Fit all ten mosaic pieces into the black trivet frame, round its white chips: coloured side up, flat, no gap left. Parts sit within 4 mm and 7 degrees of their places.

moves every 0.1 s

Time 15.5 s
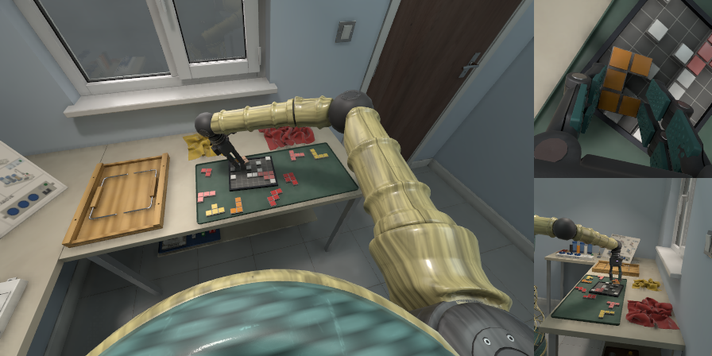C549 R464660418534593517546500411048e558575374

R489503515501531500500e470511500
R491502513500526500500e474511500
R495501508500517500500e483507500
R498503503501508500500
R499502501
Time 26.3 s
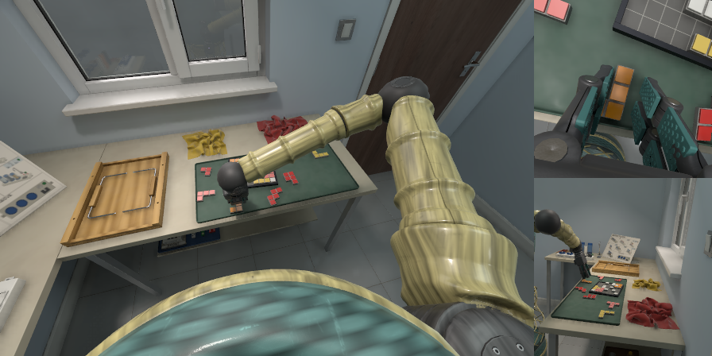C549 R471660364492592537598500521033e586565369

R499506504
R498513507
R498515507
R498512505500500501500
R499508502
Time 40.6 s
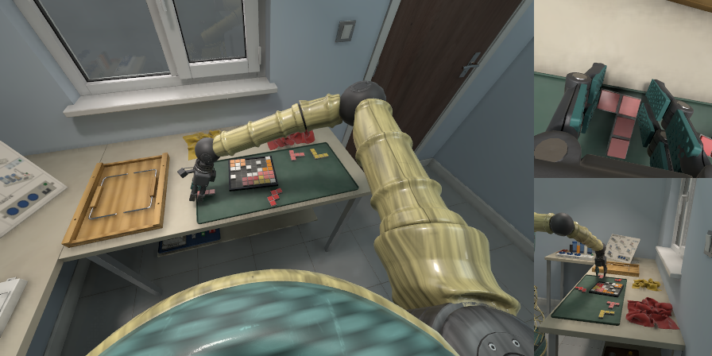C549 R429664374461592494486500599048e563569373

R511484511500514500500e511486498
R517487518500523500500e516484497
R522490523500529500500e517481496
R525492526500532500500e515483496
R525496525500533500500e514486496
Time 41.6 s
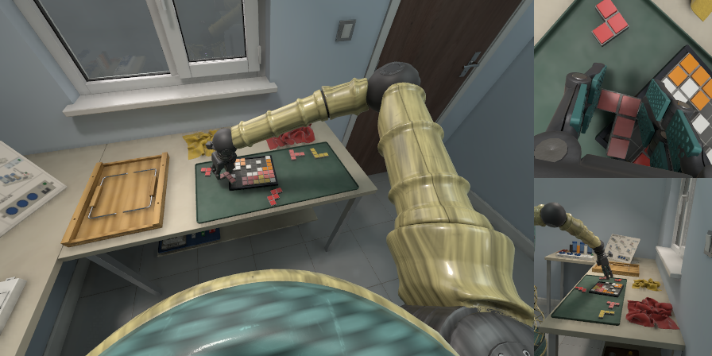C549 R452658398475592531579501561048e576557370

R525502524500533499500e501501500
R523503522500530499500e497503501
R519503519500525499500
R512502512500516500500
R506502505500508500500
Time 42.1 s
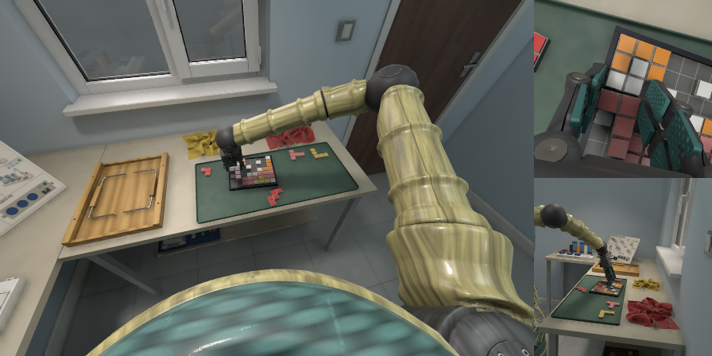C549 R463660409493592539599500517048e576559370

R502503501
R500505500
R499504500
hold
hold
R500501499500501500500
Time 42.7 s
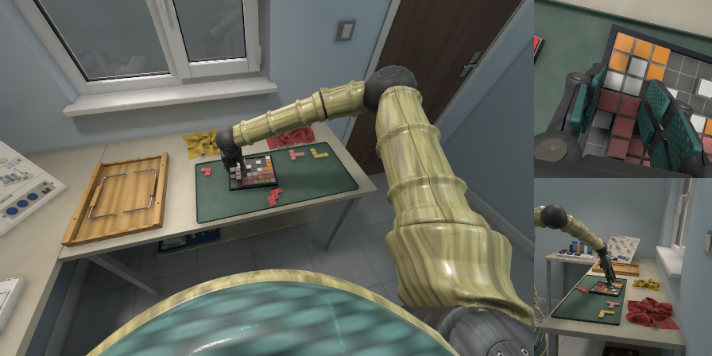C549 R464661409494592539599500514048e576559371

R501502499
R501506499501501501500
R500508499
R499508499500500500500
R499506500e498507501
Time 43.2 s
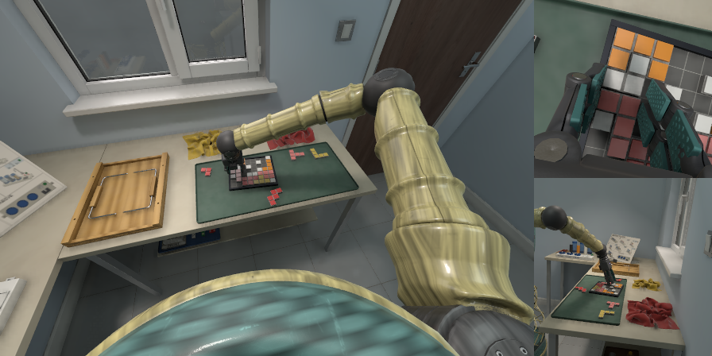C549 R464665409494591540599501513048e575561371

hold
hold
hold
R500501500500500500510
R500501500500500500507
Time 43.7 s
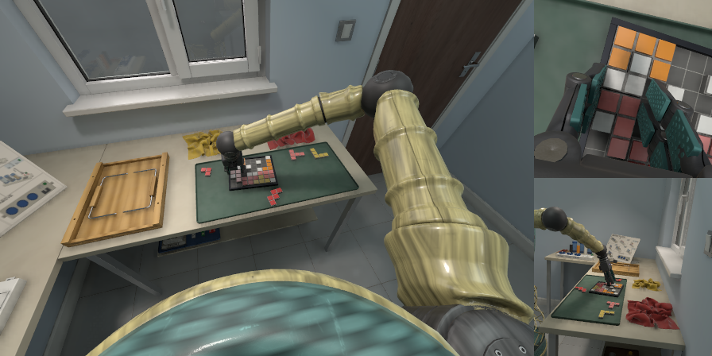C549 R464665409494592540599500513050e575562371

R500500500
hold
R500497500
R500494499
R505491495500499500500
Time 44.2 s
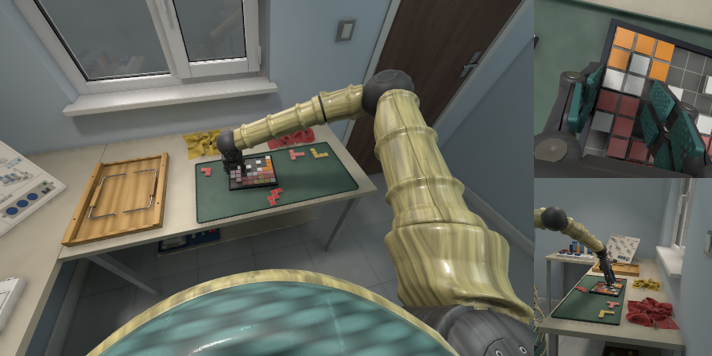C549 R464664409494592540599501513055e576561371

R514490487500497500500
R526491478500496500500e532491492
R537493469499494500500e544492488
R544496464499493499503e549494485
R546498462499493499500e549495483
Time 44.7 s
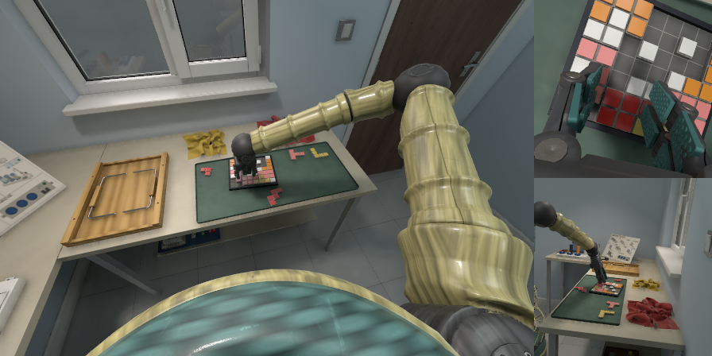C549 R479660396491592539598501522055e594557366

R546500461499493499500e551497480
R546501461499493499500e549499478
R544504463499493499500e547501477
R539503467499494500500e542500477
R529503475499495499500e533503481
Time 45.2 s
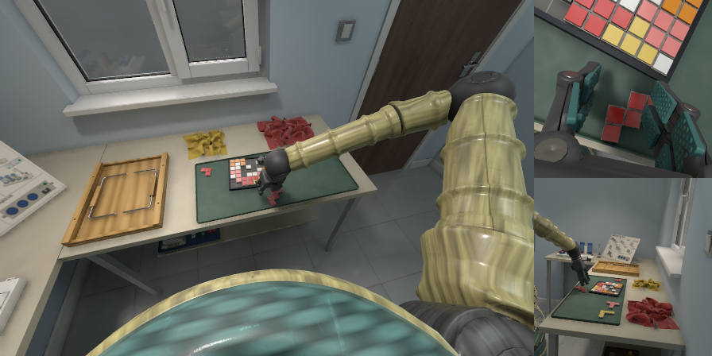C549 R503661376486592537594500534058e620557353

R515501487e516502490
R506502495e504499497
Re500499500
hold
hold
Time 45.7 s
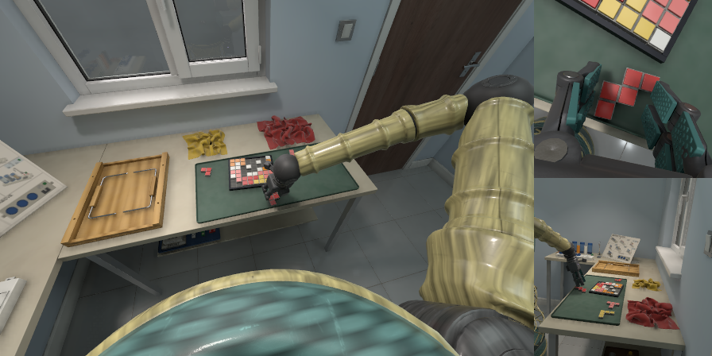C549 R507661372486592536593500536058e624557351

hold
R497506503500500501500
R496512506
R497514506
R497512505
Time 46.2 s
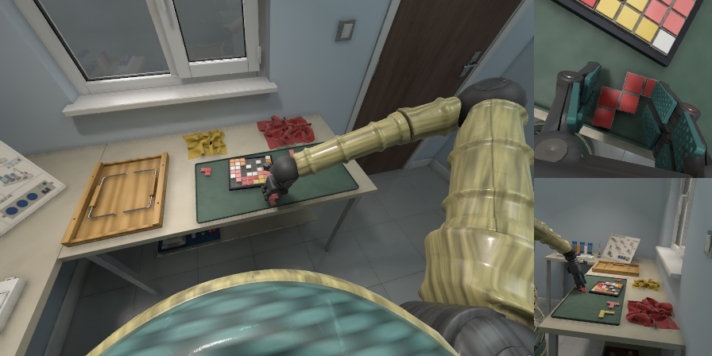C549 R506665374486592536593501536058e623559352

R498508502
R499504500500500500481
hold
hold
hold
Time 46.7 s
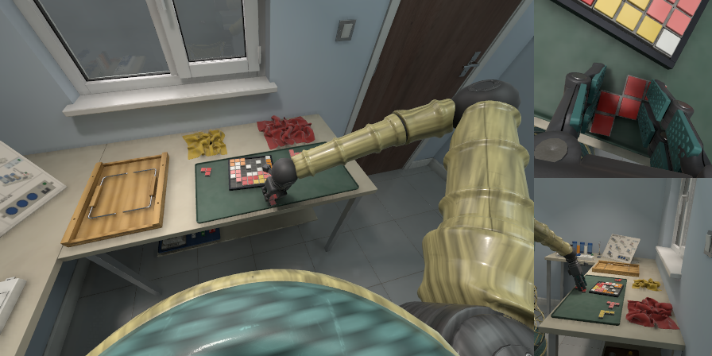C549 R506668375486592536593501536048e621560353

R500499500500500500490
R500494500500500500490
R499487501500499500500
R495483508500493500500
R490483516500485500500
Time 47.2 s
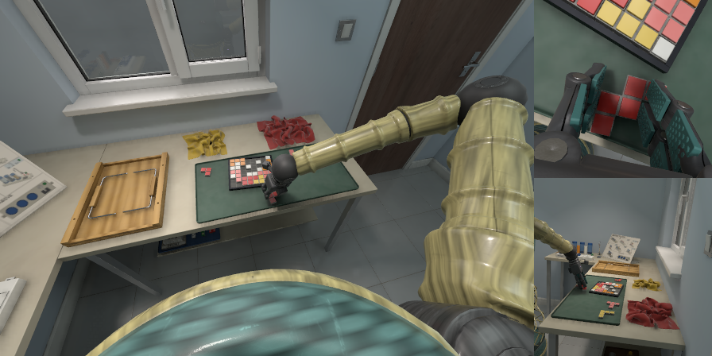C549 R505663376484592535592501540048e622557352

R485486527500477500500e497486499
R482490534500471500500e494487501
R481494535500470500500e484480505
R481497534500471500500e473467508
R482497532500472500500e465467510
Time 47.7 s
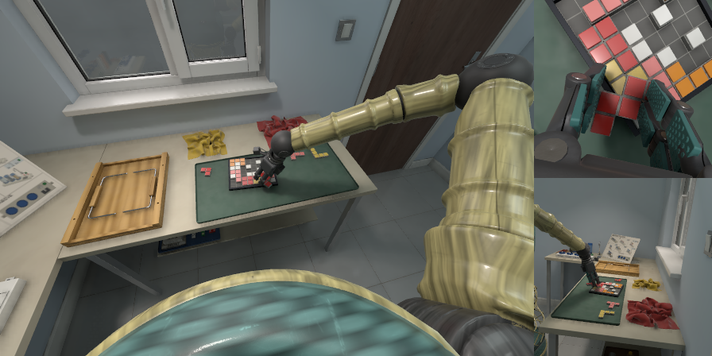C549 R496659393469592522561501579048e614546354

R484498530501474500500
R485500528501475500500
R486502529500475500500
R485502529500475500500e490531512
R484502528501474500500e489534512
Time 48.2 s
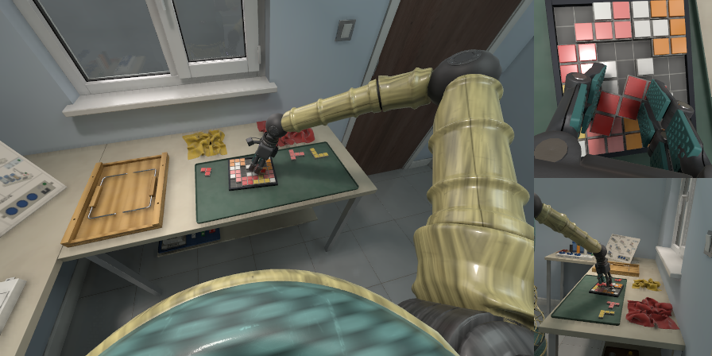C549 R488659409462592505517501598048e605550360

R485502528501474500500e485531512
R488502524501479501500
R492502514501487501500
R497503505501495500500
R499503501
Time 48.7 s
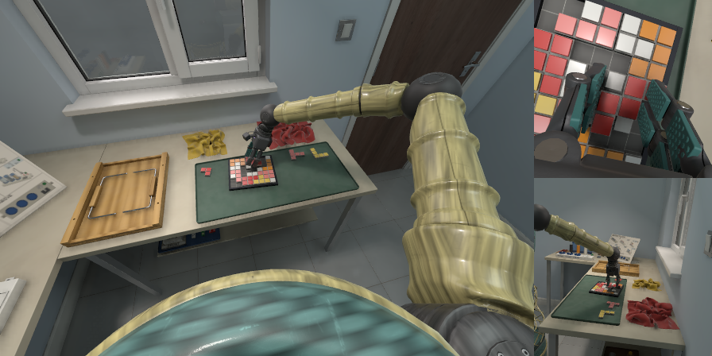C549 R482661419462592494486500599048e599561364

R500504500
hold
hold
hold
hold
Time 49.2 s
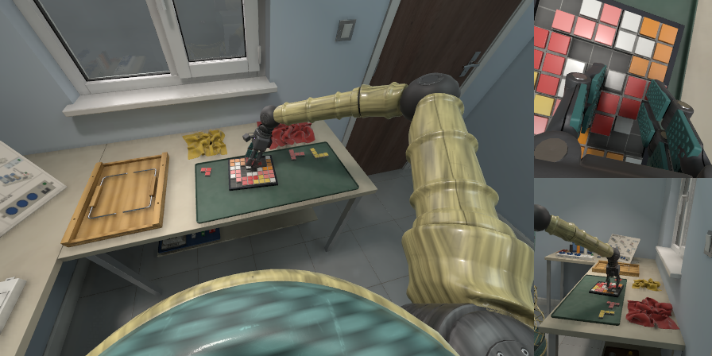C549 R483662420462592495486500599048e598561364

hold
R499501500500499500500
R498502500
R498505500
R499508500
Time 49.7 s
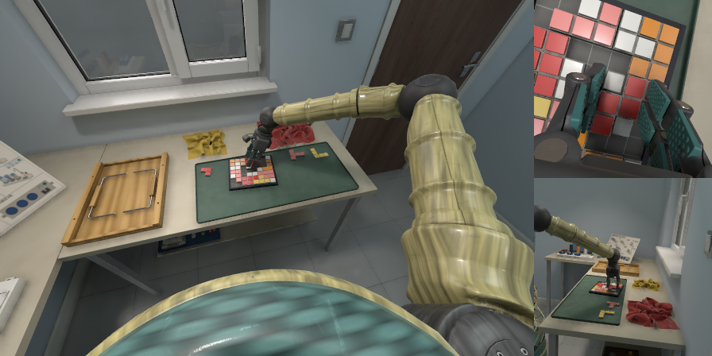C549 R482663420462592494485500599048e598562365

R500508499
R500506499
hold
hold
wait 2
R500500500500500500510
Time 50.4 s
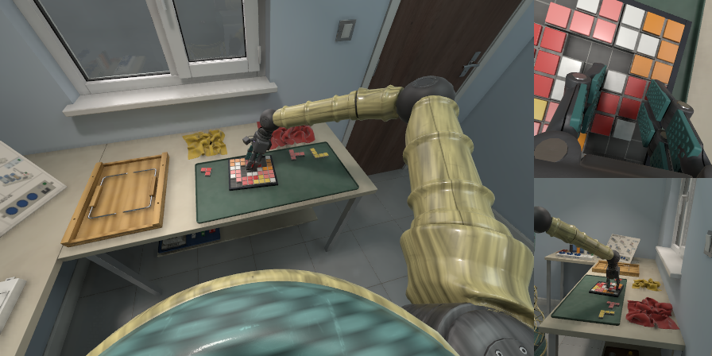C549 R482666420462592494486500599048e597563365

R500500500500500500507
hold
hold
R499499500
R500495500500501500500
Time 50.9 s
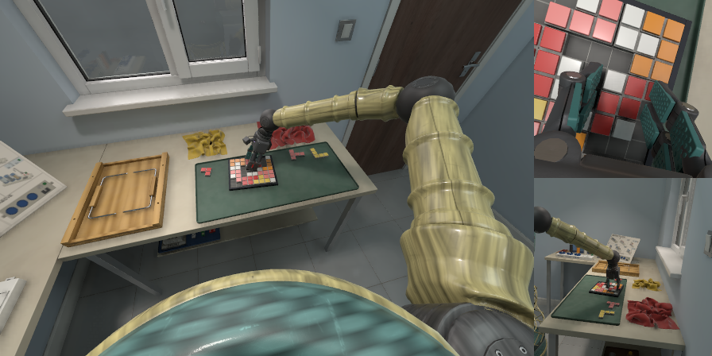C549 R482666420462592494486500599055e597563365

R502491500500502500500
R509490503500507500500e511493495
R517491506500514500503e515490493
R528492511500523501500e522485489
R536493514500530501511e523479487
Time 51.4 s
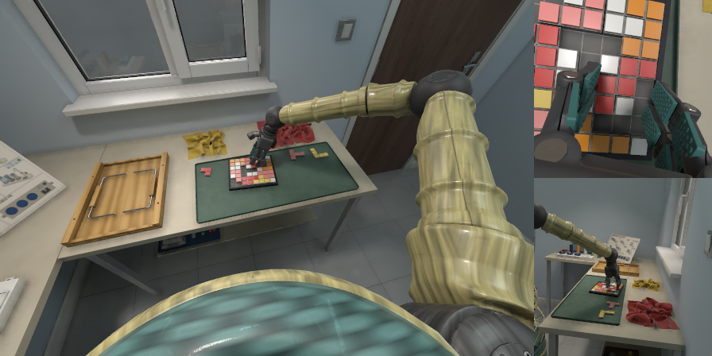C549 R489661422461592502507500600058e604558362

R540495515500533501500e521475486
R540497514501533500510e516474487
R541499515501533500500
R540499516500533500505
R541500515500533500500e503477492
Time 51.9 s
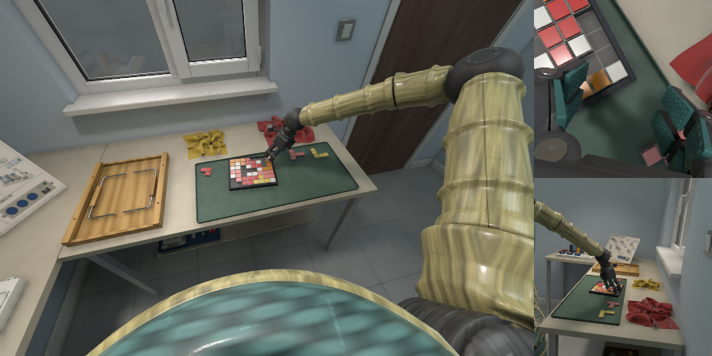C549 R510660430467591524559500581082e612544355

R541500515501534500500e503482493
R541501515501534500500e502485494
R540502514501533500500e501490496
R536502513501530499500e501495498
R531502511500526499500
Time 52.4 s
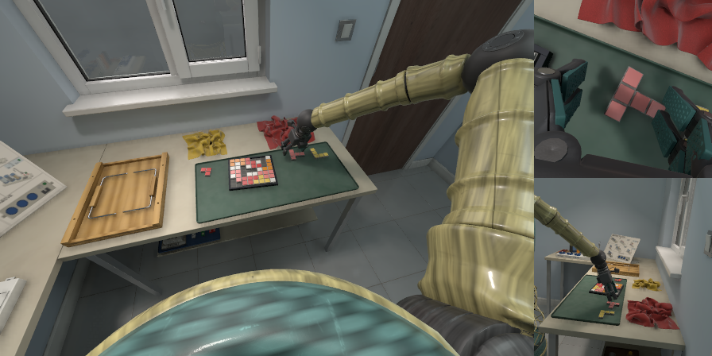C549 R532661438486591539595501531084e614538352

R519501507500516499500
R509501503500508499500
hold
R499500500
R499500500
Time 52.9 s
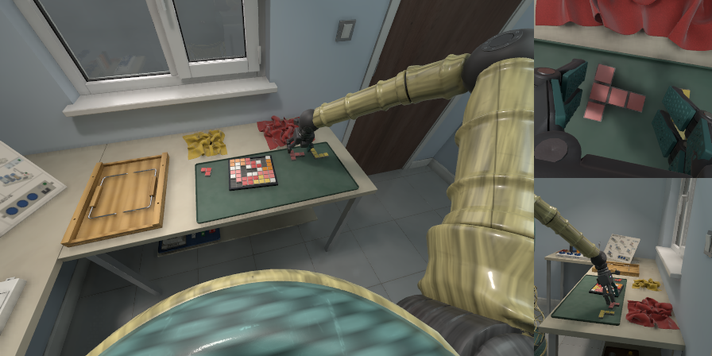C549 R539662440495591541599500511084e614538352

hold
R500500501
R499505504
R498511507
R498514507500501501500
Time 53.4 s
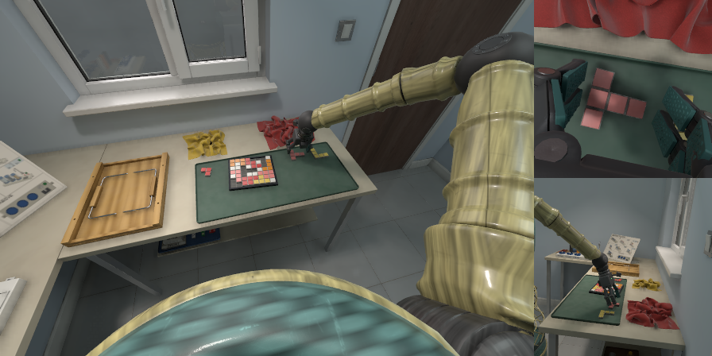C549 R539665442496591541599500511084e612539353

R499512504
R499507502
R499504500501499500480
hold
R500501499500500500500
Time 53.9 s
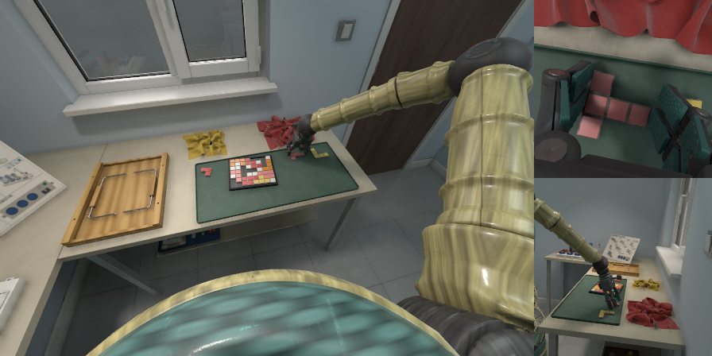C549 R539668443495591542599501511073e611542355

hold
R500499499500500500490
R499493499500500500490e503499498
R497487499e503496497
R489483494e498491498
R478483488e492488500
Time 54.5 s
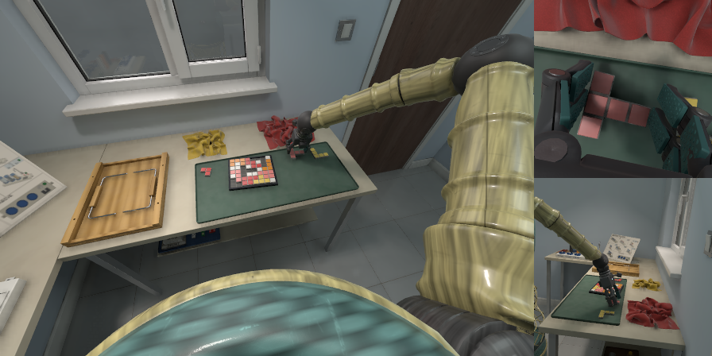C549 R537664442495591542599501510073e611539354

R463485481500499499500e483487504
R453490476e476489508
R449494473e471491510
R448496473500499500500e470492510
R448499473e467495511
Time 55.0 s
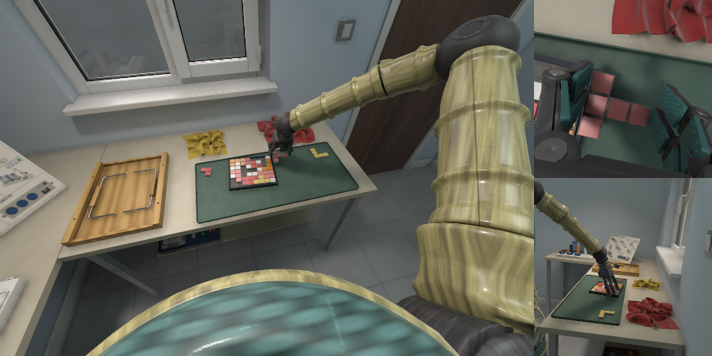C549 R513659430495591542599500512073e599534358

R448500473499499500500e466497511
R448502473499499500500e464499511
R450502474500498500500e464499510
R454502476e467499508
R461502479e470501507
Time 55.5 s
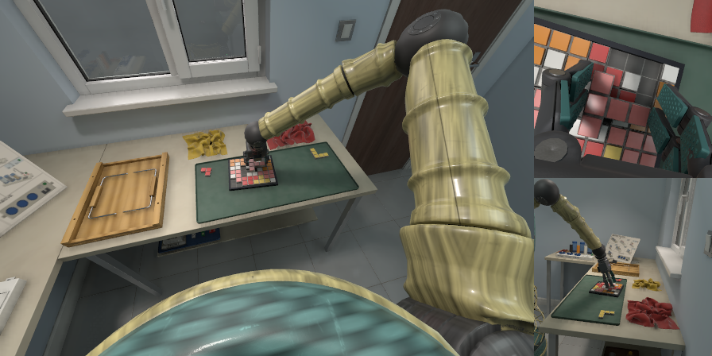C549 R488660417495591542599500514073e579533364

R476502487
R489502494
R497503498
R500505500
hold
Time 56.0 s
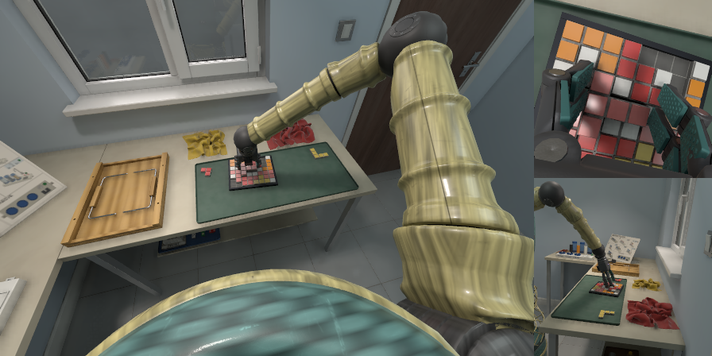C549 R479662413494591541599500514073e573534365

R499501500
hold
hold
R501500500500500501500
R501501501
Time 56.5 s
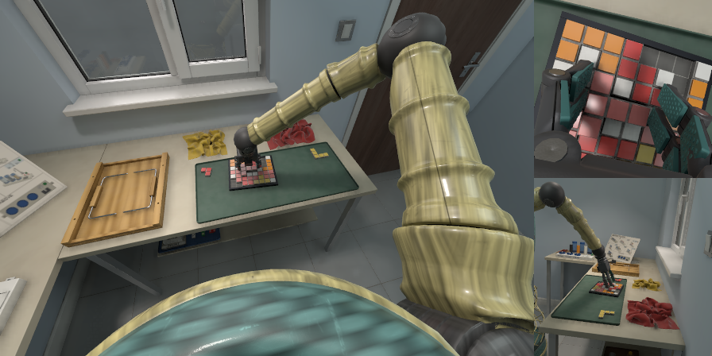C549 R479662413494591541599500514073e573535365

R500504501
R500505500
R500504500
R500503500
hold
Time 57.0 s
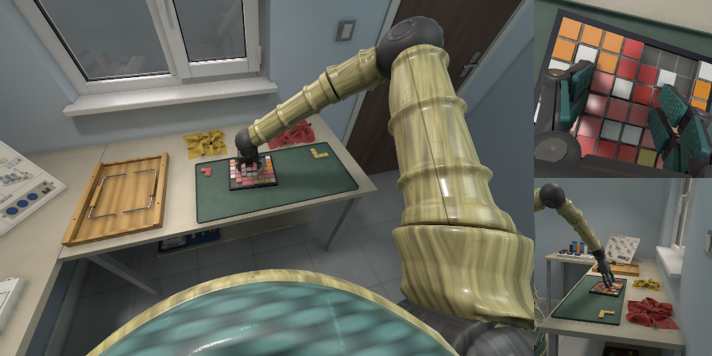C549 R479664413494591541599501514073e573536366

hold
hold
R500500499500500500510
R500500499500500500507
hold
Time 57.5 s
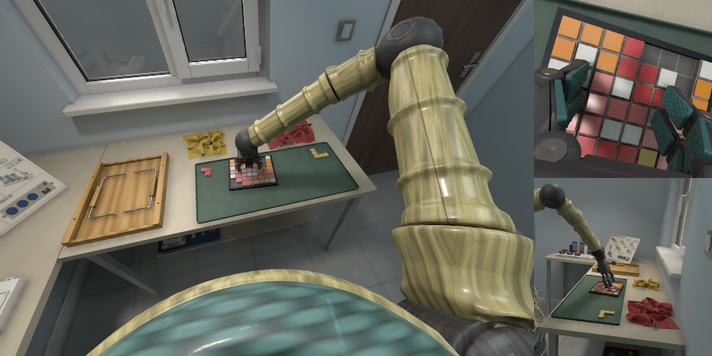C549 R479665413494591541599501514080e573536366

hold
R500497500
R500493500
R506491502500504500500
R517490505500509500500
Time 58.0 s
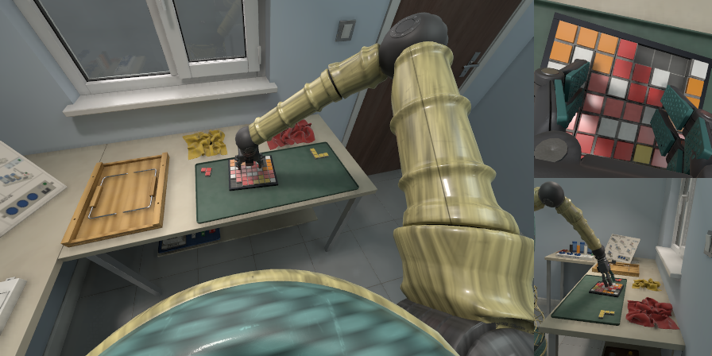C549 R481662414495591542600501510080e574534365

R532491509500515500496e519497495
R546493513500521500500e525499494
R554496515500524500483e527499493
R555497516500526500500e525499493
R554498516500526499483e523501494
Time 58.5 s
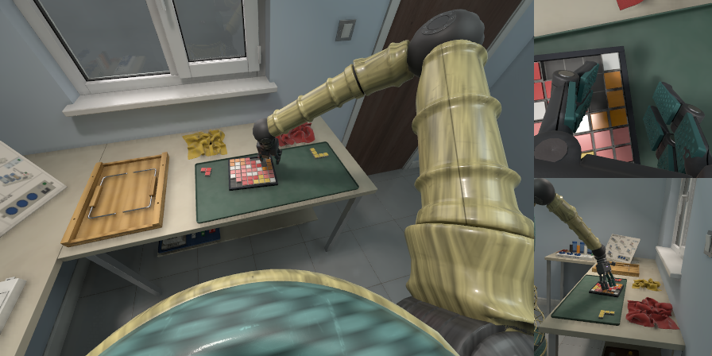C549 R507659421512591540595501468060e587533362

R556499516500527499500e522502494
R556500515500526499484e521502494
R555500515500526499500e520503494
R555500515500526499496e519505495
R555501515500527499500e518506495
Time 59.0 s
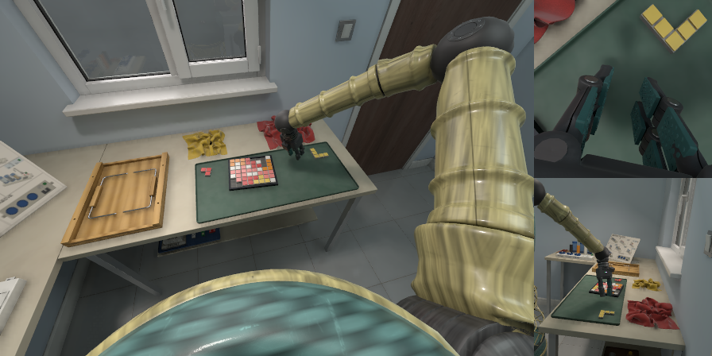C549 R538659429530591529568500427033e599535358

R554501515500526499500e517507495
R554501515500526499500e515508496
R552501514500525499500e515508496
R546502513501522499500e512508497
R533502509501516499500e508506498
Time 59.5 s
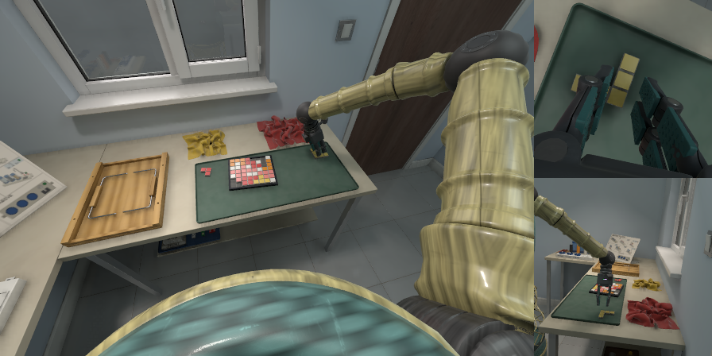C549 R565660436540591513530500404033e607539356

R518501505500508499500
R506500502500503500500
hold
hold
hold
R503505501
